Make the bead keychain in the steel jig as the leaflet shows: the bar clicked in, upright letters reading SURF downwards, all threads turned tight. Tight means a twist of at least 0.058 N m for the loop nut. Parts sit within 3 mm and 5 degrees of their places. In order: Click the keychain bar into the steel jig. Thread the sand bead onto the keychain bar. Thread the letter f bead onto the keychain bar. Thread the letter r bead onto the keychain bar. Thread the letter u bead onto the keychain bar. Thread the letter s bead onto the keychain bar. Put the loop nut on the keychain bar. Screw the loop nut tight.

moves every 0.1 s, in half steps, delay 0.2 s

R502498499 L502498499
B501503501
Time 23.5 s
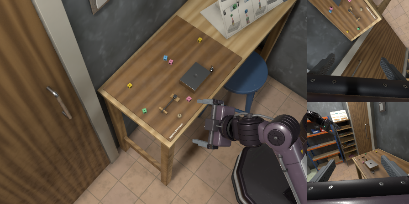C566 R627763460414507450450511586110e746789457 L532755349446573542488543410110e605738265

B504511505
B507522509
B511533513
B514542517
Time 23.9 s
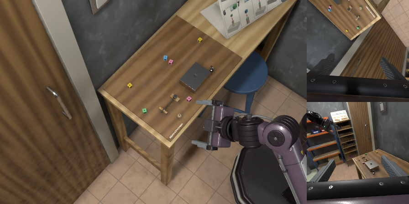C566 R622763458415507448449511585110e739789456 L529754346445573541489542410110e601738262

B516549520
B517555522
B518558523
B518559524
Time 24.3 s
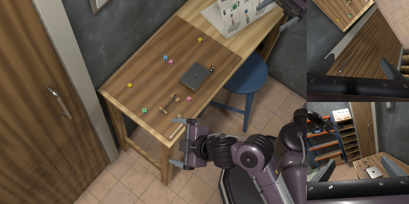C566 R590763444418507443443511582110e712789452 L505755326443573537496542410110e587738250

L502500496 B518559524
R503500498 B518556523
B516551521
B514544518
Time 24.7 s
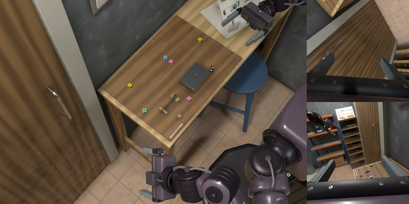C566 R562763429422507437438511578110e680789444 L485755306441573534502543410110e570738233

B512536515
B509527511
B505516507
hold
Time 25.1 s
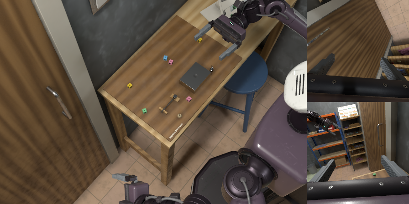C566 R542763417426507434435511575110e660789438 L471756290439573531506543410110e560738222

hold
hold
hold
hold
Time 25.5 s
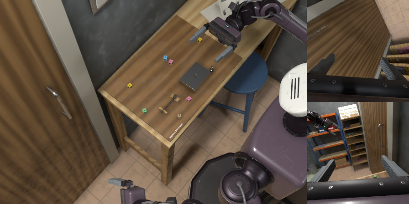C566 R542763417426507433434511574110e659789437 L471755290439573530506542410110e559738221

hold
hold
hold
L502498503500502500460
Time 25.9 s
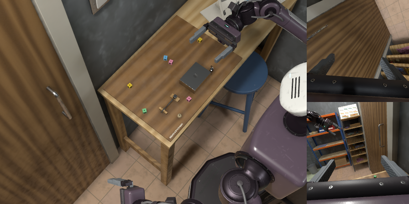C566 R541763417426507433434511574110e658789437 L470755289439573530506543410110e559738221

L497504520498512501460
L493512538498522501460
L489516550498530501500
L489518555496534501500
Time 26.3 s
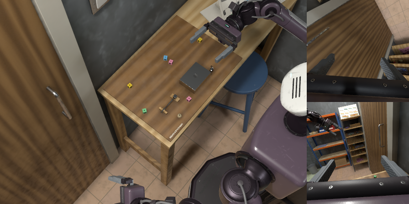C566 R541763417426507433434511574110e658789437 L469757294442573535498542409110e556738221

L489520560497536502460
L492520560498536501460
L494518559497534502460
L495520561498534504464
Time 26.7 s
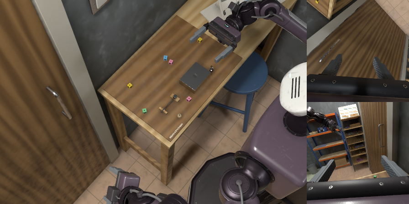C566 R541763417426507433434511575110e658789437 L467761307453574548473539412060e546737222

L496524562500536503500
L498524561500536503500
L502526563498534504500
L504528564499534506500
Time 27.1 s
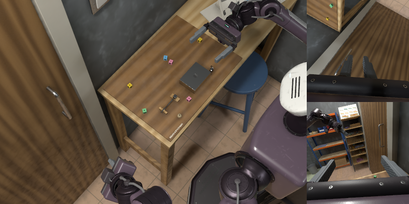C566 R541763417426507433434511575110e658789437 L465767321466574558449537422024e534737225

L508528566499536506500
L510528565499536506500
L513530565499534506500
L516532565502534506500
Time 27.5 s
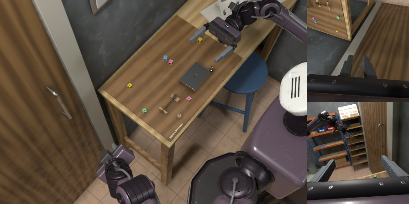C566 R541763417426507433434511575110e658789437 L466774336480574564429534439024e521739230

L518532566502534506500
L523534565500534507500
L526536566500534507500
L529538563503534508500
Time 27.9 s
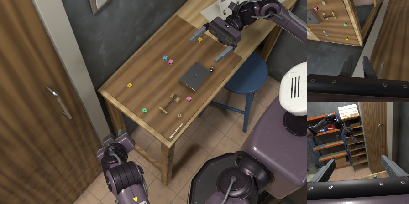C566 R541763417426507433434511575110e658789437 L470781351495573568413530460024e508744238

L533538562503534508500
L535538561503534508500
L538540562503534508500
L541542559503534508500e463530557
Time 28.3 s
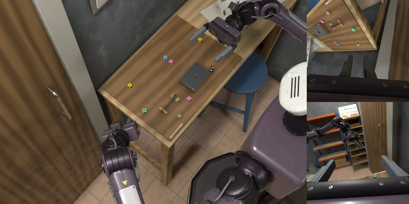C566 R541763417426507433434511575110e658789437 L477792367511572569404525489024e498752249

L544542557504534509500
L547540555504534509500
L551544552504534509500
L553544553505534511500
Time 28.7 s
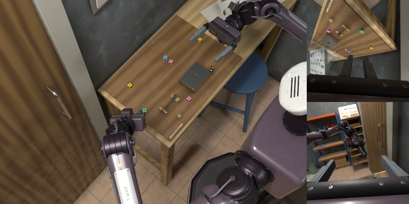C566 R541763417426507433434511575110e658789437 L486800379523571566403520513024e491759261

L555544549505532511500
L557542545507532510500
L559542543507534510500
L560544541507532510500
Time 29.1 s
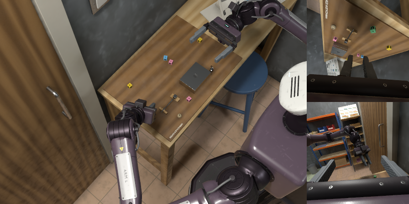C566 R541763417426507433434511574110e658789437 L498810390534571562408511538024e487766273

L557540537506530508500
L552536531506526508500
L541528522505520506500
L528518514504514505500
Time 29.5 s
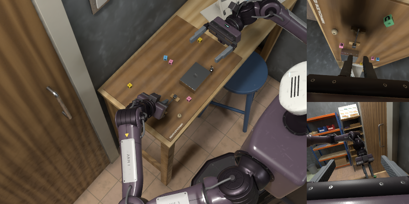C566 R541763417426507433434511574110e658789437 L510820399543570556419503559024e486771285

L515508507502508503500
hold
hold
hold
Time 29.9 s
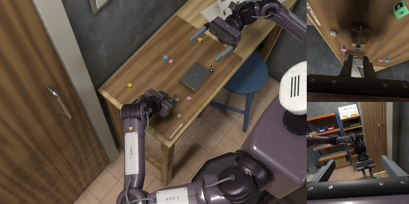C566 R541763417426507433434511574110e658790437 L514823401546571554424500565024e486772289

hold
hold
L502496496
hold
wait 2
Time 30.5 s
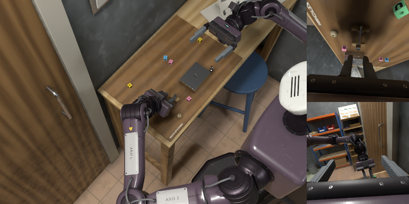C566 R541763417426507433434511574110e658790437 L514822401546571554424500565024e486772289

L505516504
L510534510
L512546513
L514550512
L509544509
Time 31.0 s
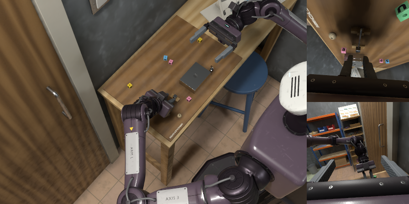C566 R541763417426507433434511574110e658790437 L515827403546571554424500565024e487775291

L505532504
L504516499
hold
hold
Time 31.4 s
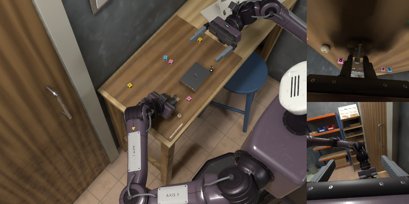C566 R541763417426507433434511574110e658790437 L517836405546571554424500565024e488778293

hold
L499498498500500500476
hold
L502498499
hold
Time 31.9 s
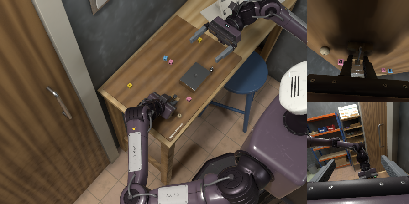C566 R541763417426507433434511574110e658790437 L517836405546571554424500565024e488778293

hold
hold
hold
hold
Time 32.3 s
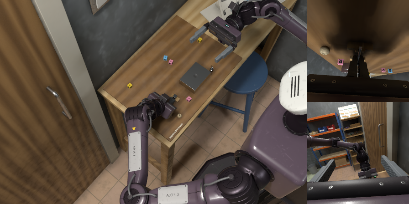C566 R541763417426507433434511574110e658790437 L517836405546571554424500565002e488778293

L502478499499498498500
L503458500496492495500
L509454506487478485500
L514462512478466474500
L517474517471458467500
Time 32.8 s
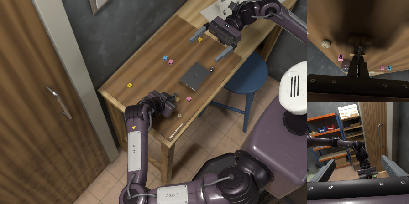C566 R541763417426507433434511574110e658790437 L517831405545571554420504560002e487777293

L521484519467452462500
L521490519469448461500
L519490519467448462500
L521490519466448460500
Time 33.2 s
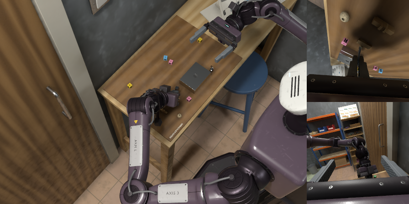C566 R541763417426507433434511574110e658790437 L521826410546571554411538526002e489779298

L521490519466448460500
L520490517467448462500
L520492517467448462500
L521492519469448461500
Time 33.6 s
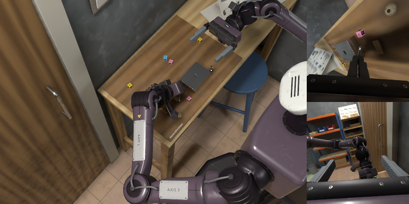C566 R541763417426507433434511574110e658790437 L526824415546571554426564479002e491783304

L521490519468448459500
L520490517466448460500
L520490517467450462500
L522490516467450462500
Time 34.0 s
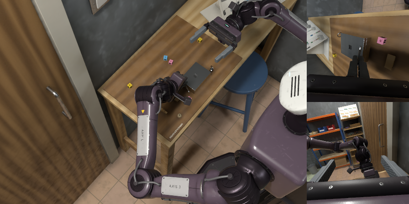C566 R541763417426507433434511574110e658790437 L530822419546571554465570438002e494787310

L522490516466448460500
L522490516466448460500
L520490517468448459500
L520490517467448462500e511502525
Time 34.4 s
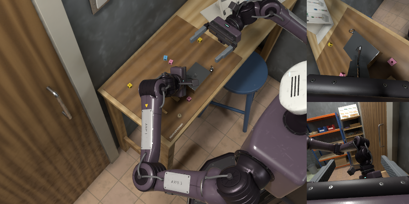C566 R541763417426507433434511574110e658790437 L535820424546571554513554417002e498790316

L520490517467448462500e502490523
L520490517468450464500e508496524
L521494515471454464500e515506524
L514506509478468474500
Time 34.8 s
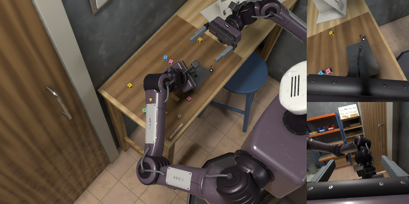C566 R541763417426507433434511574110e658790437 L540819428545571554558522422002e500790321

L507516502488482487500
L504512499495490494500
hold
hold
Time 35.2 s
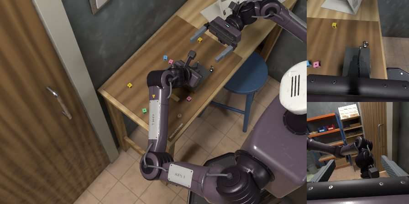C566 R541763417426507433434511574110e658790437 L542821431546571554576500435002e502792323

hold
L498508497
L496516498
L498516497
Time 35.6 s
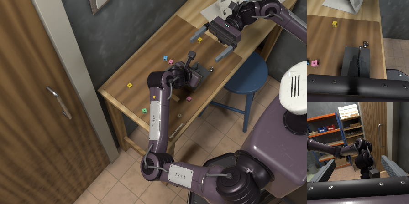C566 R541763417426507433434511574110e658790437 L542822431545571554576500436002e502792323

L499514496
L500512497
L500510497
hold
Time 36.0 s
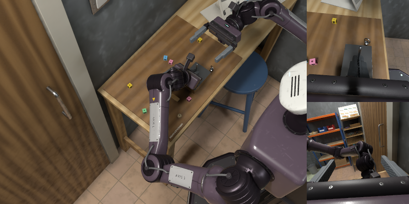C566 R541763417426507433434511574110e658790437 L542825431546571554576500436002e503793322

L500500497
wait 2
L500504497
L500510497
L500514497
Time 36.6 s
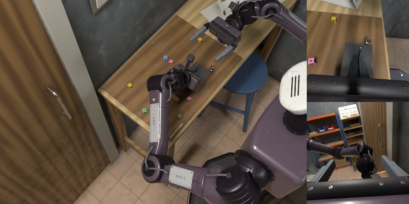C566 R541763417426507433434511574110e658790437 L542826431545571554576500436002e503794321

L500518497
L500522497
L500524497
L500524497
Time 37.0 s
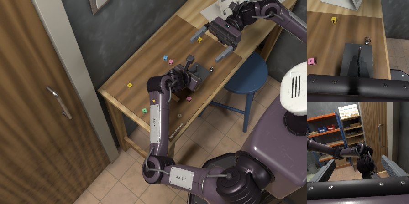C566 R541763417426507433434511574110e658789437 L542827430546570555576501435002e503794321

hold
L500518497
L500510497
L500504497
L500498497
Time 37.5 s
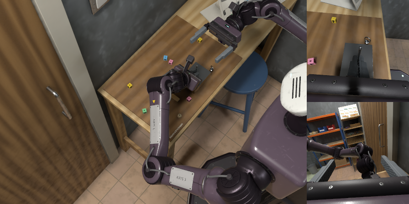C566 R541763417426507433434511574110e658790437 L542827431546570555576501435002e503794321

L500496497
L500494497
hold
hold
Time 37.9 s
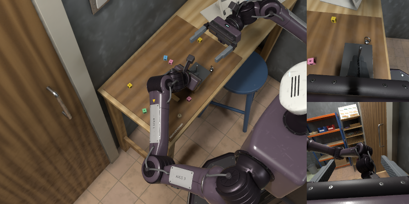C566 R541763417426507433434511574110e658790437 L542827431546570554576500435002e503794321

L500492497500500500520
hold
hold
hold
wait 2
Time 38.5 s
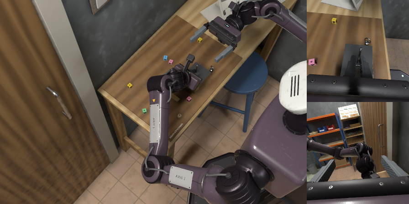C566 R541763417426507433434511574110e658790437 L542825431546570555576501435022e503794321

hold
hold
hold
L500500497
hold
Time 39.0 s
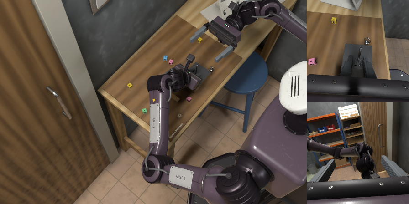C566 R541763417426507433434511574110e658790437 L542826431546570554576500435022e503794321

R500508493503502498460 L495492489
R497524485505506494460 L483482477
R492542476508512487460 L472472461
R489558468511514482500 L460466445e464474457
R487568462515516479500 L455468431e457466442
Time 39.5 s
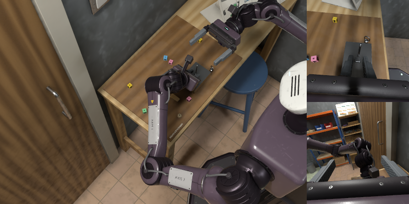C566 R540769415423513437439512578110e660790436 L538823426546570554576500436022e501793318

R486576461513520478460 L449472421e460462428
R488580459515520477460 L449476416e468468422
R489578461515520477462 L447476415e473464418
R487578462515520477500 L446478413e477458415
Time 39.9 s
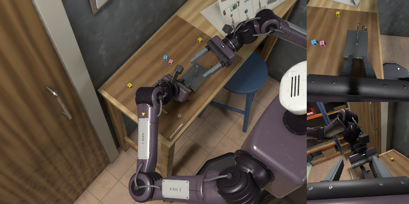C566 R537785406419533451452512587054e662790434 L527816410545571555577501436022e492786301

R487578462515520477500 L445478414e487460415
R487578462515520477500 L446480413e494456418
R487580462517520475500 L447478415e499450417
R489580461517518475500 L447478415e505452422
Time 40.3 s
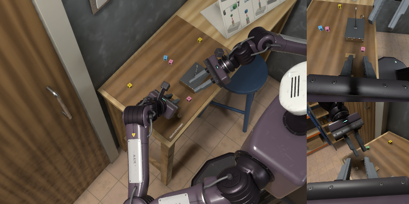C566 R534803398420551468468509594031e657795434 L515812391545571554577500436022e489776280

R488578464515520477500 L447478415
R484576467513518481500 L447478415
R477570472511514485500 L447478415
R473562480507508490500 L449478416
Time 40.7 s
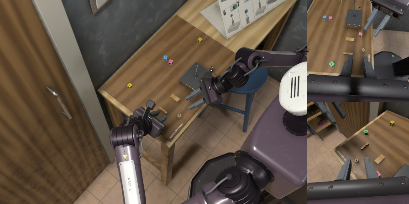C566 R530821390427567486483503599031e645804429 L503807371545570554576500436022e492766262

R473552490504504495500 L450480418
R478542497 L454480424
R484534499 L462482434
R493522500 L471486447
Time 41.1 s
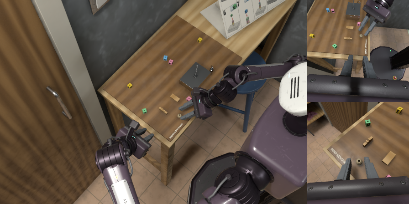C566 R523833387431572491487500599031e640809425 L491802353546570555576501436022e498757250

L479488461
L488492477
L496496491
R503500500 L502500499
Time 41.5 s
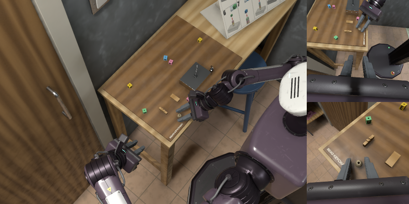C566 R522836387431571491487500599031e641809424 L485800344546570555576501435022e500753247

hold
hold
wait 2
R503498500 L507498502
R504496499
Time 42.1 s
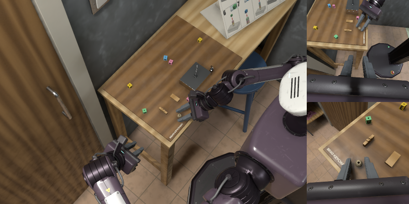C566 R522836387431571491487500599031e641809424 L485800344546570554576500435022e500753247

hold
R503500500
hold
hold
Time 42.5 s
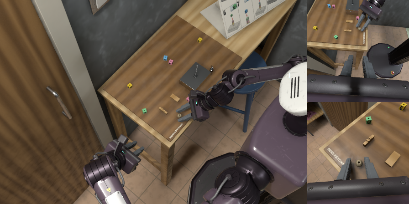C566 R522836387431571491487500599031e641809424 L486800344546570554576500435022e500753247

R501500502e498504494
R499502506500500500482e498504494
Re497502500
L503500500
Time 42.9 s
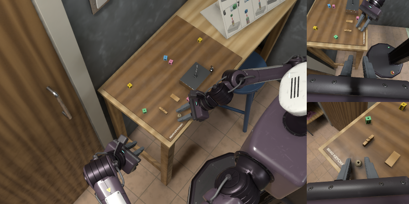C566 R522837388431571491487500599031e641809424 L486800344546570554576500435022e500753247

hold
hold
hold
R502494499
